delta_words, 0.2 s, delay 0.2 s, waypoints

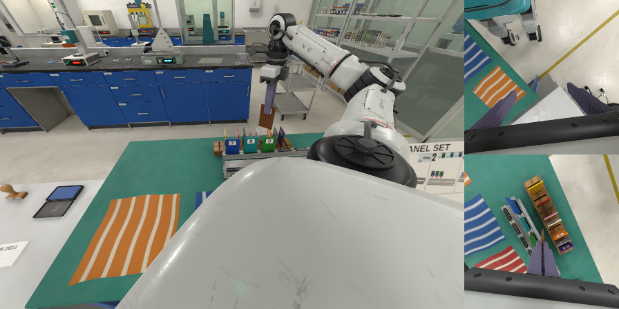R 141 299 594, -1 100 0, 52 0 85, 3. L -377 211 -79, 0 100 0, -47 0 -88, 128. Base. Head -62 42. Camera 549, 0 67 74, 100 0 0

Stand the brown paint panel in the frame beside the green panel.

R right 44 near 17 ccw 17 close 3 L near 1 B500500500 E504500
